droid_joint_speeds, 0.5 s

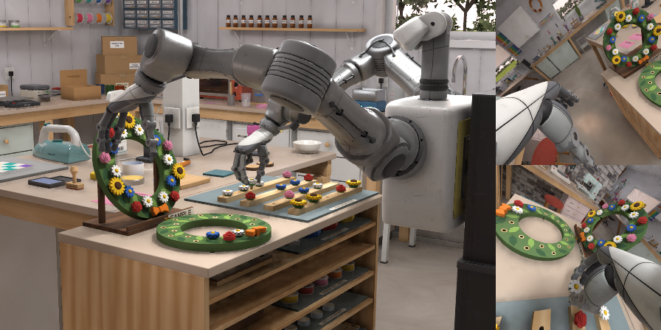R joints 105 64 -113 115 93 -24 14, 639 -144 962, 0 -1 -100, 56 83 -1, 23, tips 15 30 134, 27 69 136, 7 69 135, -11 46 60. L joints 35 117 -22 120 100 -57 33, 523 497 1152, 0 0 -100, -100 0 0, 104, tips 9 10 133, 25 -112 135, 6 -113 135, -11 -113 131. Torso joints 665. Base. Camera -546 1704 1421, 53 -82 -19, -84 -54 1

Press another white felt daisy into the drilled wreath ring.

[-0.08, -0.33, 0.16, 0.17, -0.91, -0.18, 1.12, 0.92, 0.000, 0.000, 0.000, 0.000, 0.000, 0.000, 0.000, 0.000, 0.000, 0.000, 0.000, 0.000, 0.00, 0.00, 0.01, 0.00, 0.00, -0.01, 0.00, 0.00, 0.000, 0.000, 0.000, 0.000, 0.000, 0.000, 0.000, 0.000, 0.000, 0.000, 0.000, 0.000, -0.002, 0.000, 0.000, 0.000]
